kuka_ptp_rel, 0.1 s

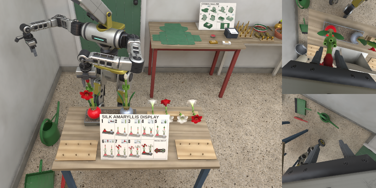R joints 111 122 -103 105 -99 97 11, 191 -585 270, 0 0 -100, -45 -89 0, 64. L joints 96 33 -83 103 97 -97 96, 423 100 366, 1 -2 -100, -43 90 -2, 38. Torso joints 466. Base. Camera 1238 784 1254, -68 -28 -68, -40 91 3

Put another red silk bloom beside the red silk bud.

L: PTP_REL {A1 0.56, A2 -0.14, A3 0.42, A4 -0.30, A5 0.59, A6 -0.62, A7 -0.03}
